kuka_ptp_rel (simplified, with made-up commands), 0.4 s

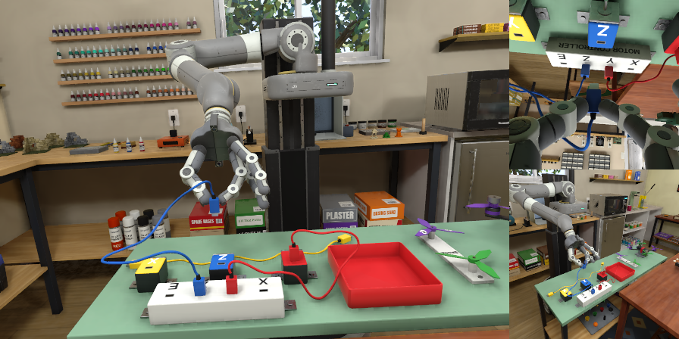R joints 97 92 68 119 51 -42 152, 597 -292 172, 71 -7 -70, 8 100 -3, 10, tips 0 -19 175, 30 95 176, 0 15 177, -30 94 176. Torso joints 916. Base. Camera 1178 -261 354, -97 8 -23, 10 99 -6

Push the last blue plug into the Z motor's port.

PTP_REL {A1 -0.97, A2 9.78, A3 -2.15, A4 -5.50, A5 -9.62, A6 0.82, A7 1.97}
GRIP(0.0)
SET_torso({t1 0.8})
